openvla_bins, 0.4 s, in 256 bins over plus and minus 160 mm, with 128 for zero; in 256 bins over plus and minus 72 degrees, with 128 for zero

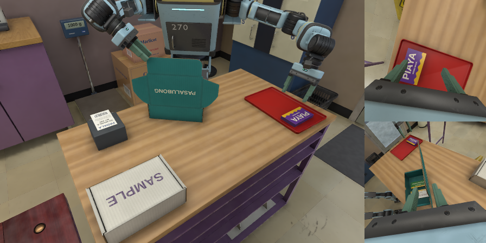R -134 -246 824, 71 61 36, -13 62 -78, 35. L 482 -117 949, -27 86 44, -60 -51 62, 86. Base. Camera 624, 0 -78 -63

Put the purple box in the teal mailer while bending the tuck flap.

142 141 135 128 128 128 82 157 171 149 127 133 133 199 128 128 128
